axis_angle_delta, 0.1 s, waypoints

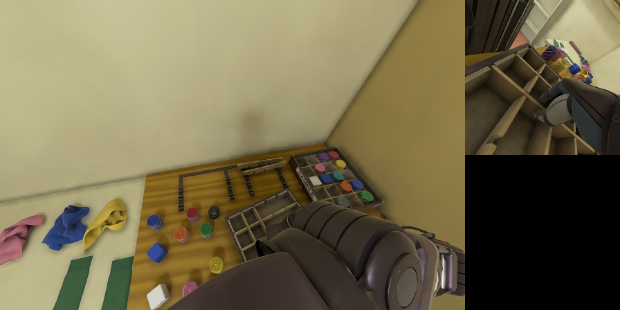R 135 -244 864, 5 3 -100, 15 99 4, 0, tips 13 32 104, 21 44 106, 5 45 105, -9 36 47, -19 35 42. Base. Camera 113 -42 1587, 54 -32 -78, -52 -85 0

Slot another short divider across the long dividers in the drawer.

position: 0.0 0.0 -0.1; rotation: -0.62 0.77 0.14 0.8; gripper: 0.7; thumb: 0.0 -0.5 0.0; index: 0.1 0.5 0.0; middle: -0.1 0.4 0.0; ring: 0.1 -0.2 0.0; little: 0.0 0.0 0.0
base: 0.0 0.0 0.0
